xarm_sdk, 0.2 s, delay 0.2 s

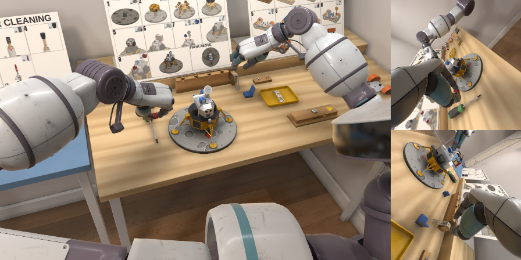R 920 43 895, 45 19 -87, -22 97 10, 9, tips 21 37 153, 24 79 155, 9 54 92. L 652 336 912, 43 7 -90, -33 94 -9, 1, tips 21 -44 153, 24 -74 154, 9 -55 78. Camera -41 280 1523, 71 -6 -70, -6 -100 3
right.set_servo_cartesian([919.7, 43.2, 894.5, 173.6, 28.8, -170.1])
right.set_gripper_position(62)
right.move_thumb(21.4, 37.3, 152.9)
right.move_index(23.6, 78.7, 155.2)
right.move_middle(8.7, 54.1, 92.4)
left.set_servo_cartesian([651.8, 336.0, 911.9, -174.5, 25.4, -158.1])
left.set_gripper_position(4)
left.move_thumb(21.1, -43.6, 152.9)
left.move_index(24.0, -73.7, 154.2)
left.move_middle(8.5, -55.4, 78.4)

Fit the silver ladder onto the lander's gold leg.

right.set_servo_cartesian([924.5, 51.1, 889.7, 173.9, 29.8, -170.0])
right.set_gripper_position(64)
right.move_thumb(21.2, 37.4, 152.9)
right.move_index(23.5, 78.6, 155.1)
right.move_middle(8.7, 54.1, 92.7)
left.set_servo_cartesian([651.9, 335.5, 912.1, -174.4, 25.4, -158.1])
left.set_gripper_position(0)
left.move_thumb(23.8, -63.1, 146.5)
left.move_index(26.9, -54.2, 147.1)
left.move_middle(8.5, -55.4, 79.3)
